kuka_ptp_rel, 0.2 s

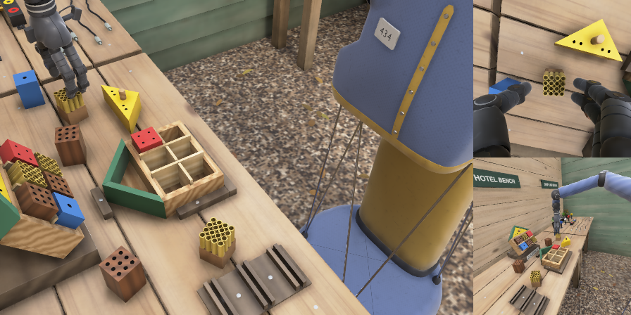R joints 131 56 -135 102 -77 19 29, 723 -505 114, 0 0 -100, -18 98 0, 77, tips 0 -50 177, 15 49 178, -15 49 178. Torso joints 599. Camera 899 483 797, -39 -57 -72, -83 56 1

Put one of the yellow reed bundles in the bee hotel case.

PTP_REL {A1 -1.17, A2 -0.22, A3 0.11, A4 -0.18, A5 0.87, A6 -0.46, A7 -0.69}
GRIP(67.0)
SET_thumb({thumb_x 0.0, thumb_y 4.8, thumb_z 0.0})
SET_index({index_x 0.0, index_y -4.8, index_z 0.0})
SET_middle({middle_x 0.0, middle_y -4.8, middle_z 0.0})
